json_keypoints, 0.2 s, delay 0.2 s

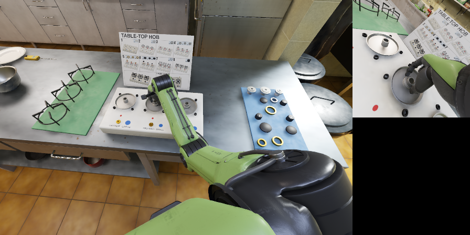R 633 -162 82, -1 0 -100, 100 -2 -1, 10, tips 0 28 125, 30 63 125, 7 43 72, -10 40 63. Base. Head -26 54. Camera 115 -32 672, 52 -25 -81, -44 -90 0
{"arm": {"points": [634.4, -162.2, 202.2, 618.2, -161.9, 82.3, 648.3, -162.5, 82.0], "thumb": [-0.3, 27.9, 124.8], "index": [30.5, 62.7, 125.4], "middle": [6.8, 43.3, 72.1], "ring": [-10.3, 40.5, 62.9]}, "base": [0.0, 0.0, 0.000], "head": [-0.451, 0.951]}

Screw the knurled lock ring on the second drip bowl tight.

{"arm": {"points": [634.7, -162.7, 201.9, 623.0, -162.3, 82.0, 644.0, -162.8, 81.8], "thumb": [17.3, 40.4, 121.2], "index": [19.9, 48.6, 119.5], "middle": [6.8, 43.3, 71.3], "ring": [-10.3, 40.3, 62.1]}, "base": [0.2, 0.0, 0.000], "head": [-0.450, 0.951]}
